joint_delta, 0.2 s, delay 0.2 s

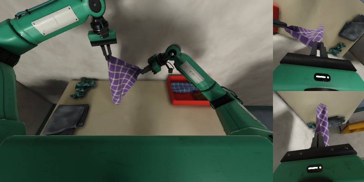R joints 52 32 -46 107 -97 77 153, 576 -41 398, 7 70 -71, -100 9 -1, 2. L joints 98 37 -80 102 103 -103 -98, 552 146 523, -6 -1 -100, -24 97 0, 10. Torso joints 835. Base. Head 0 54. Camera 129 0 816, 58 0 -82, 0 -100 0

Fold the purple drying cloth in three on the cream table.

R619475461441526639489498 L492487492450479504458495 B500500500 E499500
